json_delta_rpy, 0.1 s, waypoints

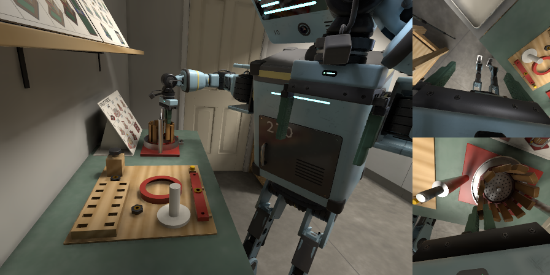R 122 -661 172, 0 0 -100, -9 -100 0, 11. L 402 159 384, 0 0 -100, 0 -100 0, 110. Base. Camera 760 266 494, -67 -66 -34, -72 69 8

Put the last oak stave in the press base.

{"right": {"position": {"x": 2.4, "y": 0.1, "z": -35.6}, "grip": 0.00}, "left": {"position": {"x": -0.5, "y": -0.9, "z": 0.2}, "rotation": {"roll": -0.1, "pitch": 0.0, "yaw": 0.0}}, "base": {"forward": -0.1, "left": 0.2, "turn_left": 0.0}}
